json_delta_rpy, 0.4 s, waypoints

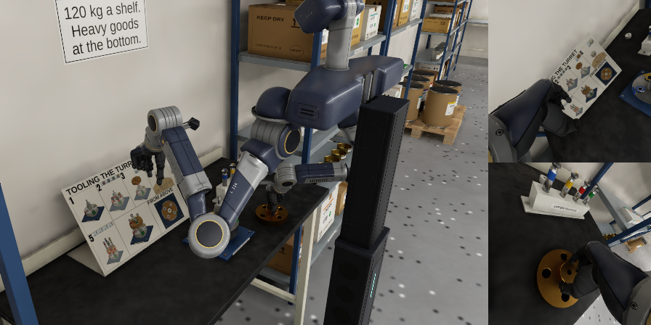R 285 -144 42, 0 -1 -100, 71 -71 0, 25, tips 15 19 124, 15 74 125, 7 43 73, -10 40 65, -21 39 59. L 405 331 341, 0 0 -100, -97 26 0, 24, tips 15 -19 125, 15 -74 125, 6 -43 74, -10 -40 66, -21 -39 60. Base. Camera -391 1029 892, 51 -74 -44, -81 -58 2

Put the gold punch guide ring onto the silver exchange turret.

{"right": {"position": {"x": 0.4, "y": -0.3, "z": 2.4}, "rotation": {"roll": 0.0, "pitch": 0.1, "yaw": 1.2}, "grip": 0.09, "thumb": {"thumb_x": 2.2, "thumb_y": 33.4, "thumb_z": -10.1}, "index": {"index_x": 4.3, "index_y": -33.2, "index_z": -11.3}, "middle": {"middle_x": 0.0, "middle_y": 0.0, "middle_z": -5.3}, "ring": {"ring_x": 0.0, "ring_y": 0.0, "ring_z": -4.3}, "little": {"little_x": 0.9, "little_y": 0.5, "little_z": -4.2}}, "left": {"position": {"x": 0.0, "y": -0.4, "z": -0.3}, "rotation": {"roll": -0.1, "pitch": 0.0, "yaw": -0.1}, "grip": 0.26, "thumb": {"thumb_x": 0.1, "thumb_y": 0.6, "thumb_z": 0.0}, "index": {"index_x": -0.1, "index_y": 0.2, "index_z": 0.0}, "middle": {"middle_x": -0.4, "middle_y": -0.4, "middle_z": -0.7}, "ring": {"ring_x": 0.0, "ring_y": 0.0, "ring_z": 0.1}, "little": {"little_x": 0.3, "little_y": 0.0, "little_z": 0.0}}, "base": {"forward": 0.6, "left": 0.0, "turn_left": 0.0}}
